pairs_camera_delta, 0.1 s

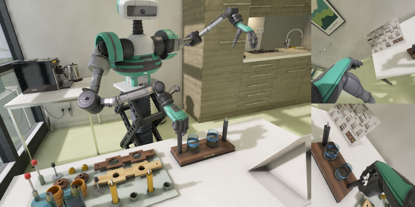R 110 131 785, 4 93 35, 68 23 -69, 7, tips 12 32 124, 19 62 125, 7 45 69, -10 42 62, -22 41 56. L 525 -347 1042, 5 92 38, -61 -28 74, 96, tips 15 12 123, 21 -106 124, 4 -106 125, -13 -107 122, -28 -104 102. Base. Camera 1309, -5 -92 -38

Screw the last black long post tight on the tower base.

R: position x=+0 y=-1 z=+0 grip=-6 thumb thumb_x=+6 thumb_y=+10 thumb_z=-4 index index_x=-2 index_y=-8 index_z=-4 middle middle_x=+0 middle_y=+0 middle_z=-1 ring ring_x=+0 ring_y=+0 ring_z=+0 little little_x=+0 little_y=+0 little_z=+0 | L: position x=+0 y=+0 z=+0
